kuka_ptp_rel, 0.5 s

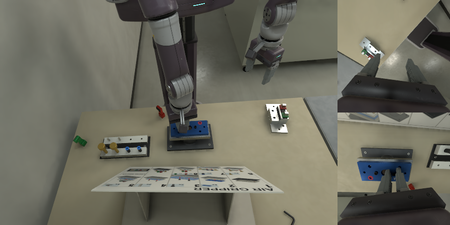R joints -20 61 29 71 -1 20 -165, 456 -46 92, -1 -1 -100, 11 -99 1, 16. L joints 12 39 21 120 -8 -2 109, 344 249 190, 1 0 -100, -92 -39 -1, 72. Torso joints 942. Base. Camera 837 -75 719, -59 -2 -81, 11 99 -10

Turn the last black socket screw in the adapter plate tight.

R: PTP_REL {A1 0.08, A2 -0.23, A3 0.20, A4 0.25, A5 0.43, A6 -0.59, A7 -0.84}
R: GRIP(0.3)
